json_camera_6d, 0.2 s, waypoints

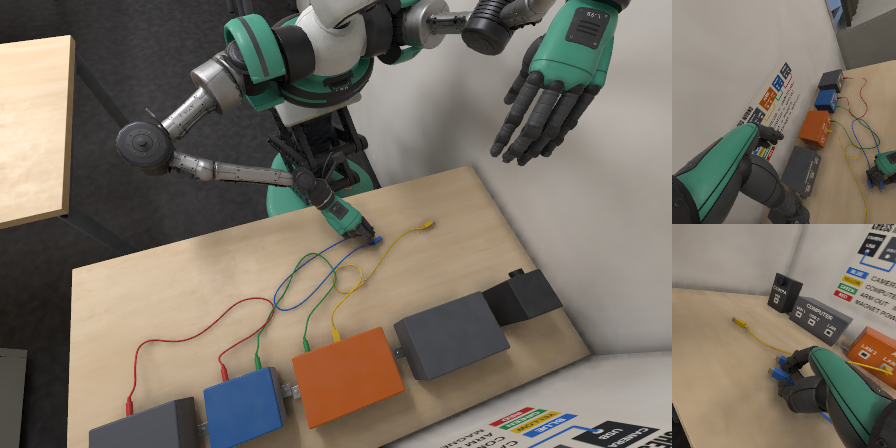R 63 7 855, 32 36 88, 69 55 -48, 22, tips 18 56 117, 21 92 126, 4 94 125, -9 33 68, -19 34 62. L 234 -140 414, -10 50 86, 38 -78 50, 96, tips 15 12 123, 21 -106 124, 4 -106 125, -13 -107 122, -28 -104 102. Base. Camera 1516, 6 -44 -90
{"right": {"position": [0.063, 0.007, 0.855], "rotation": [0.653, -0.754, 0.077, 0.688, 0.547, -0.477], "gripper": 0.022, "thumb": [0.018, 0.056, 0.117], "index": [0.021, 0.092, 0.126], "middle": [0.004, 0.094, 0.125], "ring": [-0.009, 0.033, 0.068], "little": [-0.019, 0.034, 0.062]}, "left": {"position": [0.234, -0.140, 0.414], "rotation": [-0.920, -0.375, 0.114, 0.380, -0.781, 0.496], "gripper": 0.096, "thumb": [0.015, 0.012, 0.123], "index": [0.021, -0.106, 0.124], "middle": [0.004, -0.106, 0.125], "ring": [-0.013, -0.107, 0.122], "little": [-0.028, -0.104, 0.102]}, "base": [0.000, 0.000, 0.000]}

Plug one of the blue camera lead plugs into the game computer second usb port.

{"right": {"position": [0.063, 0.007, 0.855], "rotation": [0.653, -0.754, 0.077, 0.688, 0.547, -0.477], "gripper": 0.013, "thumb": [0.019, 0.057, 0.117], "index": [0.021, 0.072, 0.126], "middle": [0.004, 0.094, 0.125], "ring": [-0.010, 0.033, 0.067], "little": [-0.018, 0.034, 0.062]}, "left": {"position": [0.235, -0.139, 0.414], "rotation": [-0.926, -0.363, 0.106, 0.365, -0.784, 0.501], "gripper": 0.096, "thumb": [0.015, 0.012, 0.123], "index": [0.021, -0.106, 0.124], "middle": [0.004, -0.106, 0.125], "ring": [-0.013, -0.107, 0.122], "little": [-0.028, -0.104, 0.102]}, "base": [0.000, 0.000, 0.000]}
